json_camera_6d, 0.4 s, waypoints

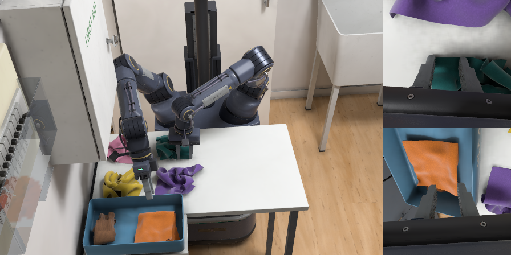R -135 213 1564, 19 94 27, 3 -28 96, 30. L -26 103 1809, 1 75 66, -100 -1 2, 35. Base. Camera 2169, -5 -75 -66
{"right": {"position": [-0.135, 0.213, 1.564], "rotation": [-0.981, 0.176, 0.080, 0.028, -0.282, 0.959], "gripper": 0.030}, "left": {"position": [-0.026, 0.103, 1.809], "rotation": [-0.022, 0.662, -0.749, -1.000, -0.009, 0.021], "gripper": 0.035}, "base": [0.000, 0.000, 0.000]}

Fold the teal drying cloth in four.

{"right": {"position": [-0.135, 0.213, 1.564], "rotation": [-0.981, 0.175, 0.080, 0.028, -0.282, 0.959], "gripper": 0.030}, "left": {"position": [-0.030, 0.104, 1.809], "rotation": [-0.022, 0.663, -0.749, -1.000, -0.009, 0.022], "gripper": 0.042}, "base": [0.000, 0.000, 0.000]}
